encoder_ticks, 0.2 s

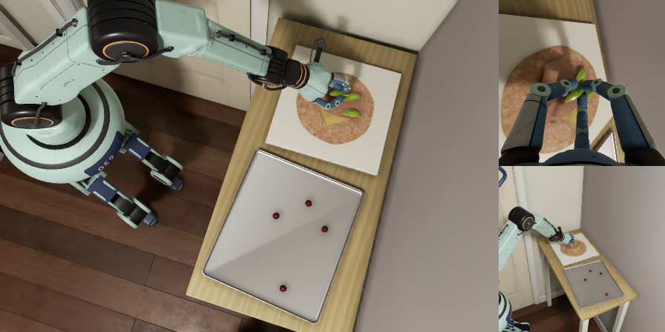R joints -43 34 101 27 -14 32, 497 473 65, 59 49 -64, 80 -47 38, 12, tips 0 -16 146, 8 5 145, -14 9 146. Torso joints 253. Base. Camera 567 -29 1036, -15 20 -97, 82 58 0
1557,2438,3199,2356,1889,2409,12,0,-16,146,8,5,145,-14,9,146,253,0,0,2048

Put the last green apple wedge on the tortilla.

1544,2468,3185,2361,1869,2414,0,0,-13,145,8,5,145,-12,5,145,253,0,0,2048
